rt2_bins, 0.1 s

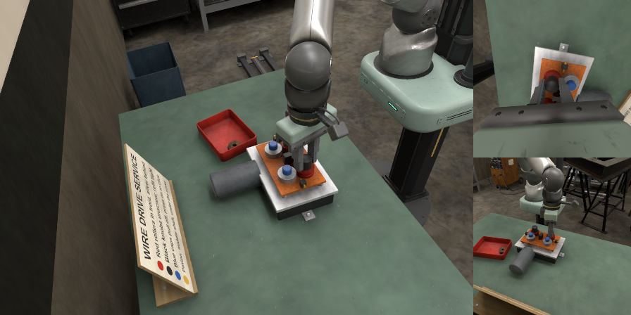R 500 305 104, 0 0 -100, 96 27 0, 26. Camera 727 765 648, -13 -69 -71, -95 30 -12

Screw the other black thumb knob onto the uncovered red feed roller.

0 128 128 128 128 128 82 255
